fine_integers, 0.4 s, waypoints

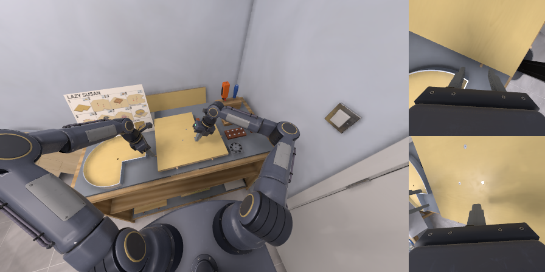R 513 -89 109, -1 46 -89, 2 -89 -46, 0. L 504 176 95, 0 -23 -97, -93 -37 8, 54. Base. Head -14 52. Camera 46 -17 739, 60 -15 -79, -24 -97 0
51347,-8936,10869,-26680,-257,34,0,50442,17552,9475,24451,-16442,1915,5356,0,0,0,-2433,9061

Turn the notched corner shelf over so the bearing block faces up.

55268,-17310,15611,-23534,-277,173,3871,52684,16893,14945,24514,-8397,2554,11000,-20,8,-3,-2430,9062
